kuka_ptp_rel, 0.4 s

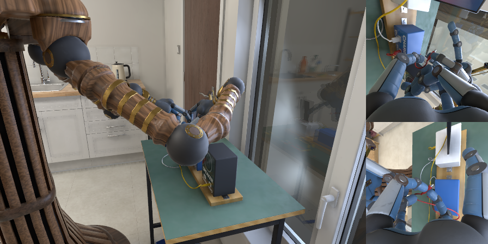R joints 69 62 -82 105 104 -92 109, 573 -252 984, -21 62 -75, 21 -73 -66, 3, tips 0 -10 162, 116 0 177, 0 12 162, -116 0 177. L joints 12 41 -86 126 -1 -88 -60, 533 -249 1003, 67 -47 -57, 71 62 33, 0, tips 0 -33 117, 23 1 179, 0 6 154, -22 0 179. Torso joints 351. Base. Camera -67 -1021 1369, 57 75 -33, 80 -60 0

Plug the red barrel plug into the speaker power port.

R: GRIP(0.0)
L: PTP_REL {A1 -1.00, A2 0.19, A3 0.12, A4 -2.98, A5 -1.24, A6 2.01, A7 0.48}
L: SET_thumb({thumb_x 0.0, thumb_y 0.4, thumb_z -2.4})
